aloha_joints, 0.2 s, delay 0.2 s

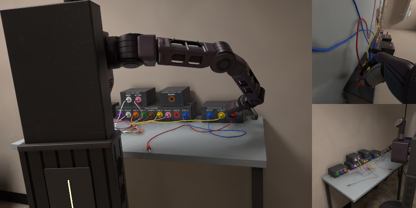R joints 70 78 -128 51 28 58 -9, 421 -550 43, 75 -19 -63, 24 97 0, 4, tips 13 26 104, 15 49 104, 6 37 59, -8 34 52, -18 33 47. Torso joints 647. Base. Camera -791 -330 363, 98 11 -19, 10 -99 -8
[1.230, 1.363, -2.235, 0.887, 0.491, 1.009, -0.160, 0.05, 0.013, 0.026, 0.104, 0.015, 0.049, 0.104, 0.006, 0.037, 0.059, -0.008, 0.034, 0.052, -0.018, 0.033, 0.047, 0.647, 0.000, 0.000, 0.000]

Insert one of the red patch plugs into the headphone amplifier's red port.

[1.249, 1.405, -2.221, 0.965, 0.478, 0.957, -0.185, 0.19, 0.013, 0.020, 0.105, 0.012, 0.059, 0.106, 0.006, 0.037, 0.062, -0.008, 0.034, 0.055, -0.018, 0.033, 0.049, 0.647, 0.001, 0.000, 0.002]
